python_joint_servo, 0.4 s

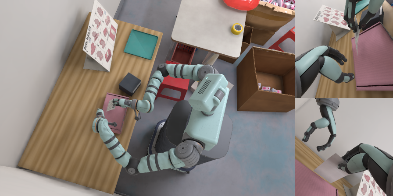R joints 62 19 -67 104 12 -104 115, 536 57 981, 67 8 -73, 73 5 68, 0, tips 13 37 104, 18 45 105, 4 47 104. L joints 55 38 -24 84 96 -94 8, 582 156 963, 0 0 -100, -57 82 0, 36, tips 13 -16 104, 18 -64 105, 3 -64 105. Torso joints 254. Base. Camera 303 481 2380, 4 -36 -93, -94 -32 8
right.servo_j([1.088, 0.334, -1.170, 1.819, 0.217, -1.813, 2.004])
right.gripper.move(0.000)
right.move_thumb(0.013, 0.037, 0.104)
right.move_index(0.018, 0.045, 0.105)
right.move_middle(0.004, 0.047, 0.104)
left.servo_j([0.967, 0.669, -0.423, 1.473, 1.680, -1.641, 0.142])
left.gripper.move(0.036)
left.move_thumb(0.013, -0.016, 0.104)
left.move_index(0.018, -0.064, 0.105)
left.move_middle(0.003, -0.064, 0.105)
torso.move(0.254)
base.move(0.000, 0.000, 0.000)

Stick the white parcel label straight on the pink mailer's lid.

right.servo_j([1.091, 0.332, -1.257, 1.732, 0.046, -1.747, 2.109])
right.move_thumb(0.014, 0.046, 0.100)
right.move_index(0.017, 0.038, 0.102)
right.move_middle(0.004, 0.044, 0.103)
left.move_thumb(0.012, -0.015, 0.104)
left.move_index(0.017, -0.063, 0.105)
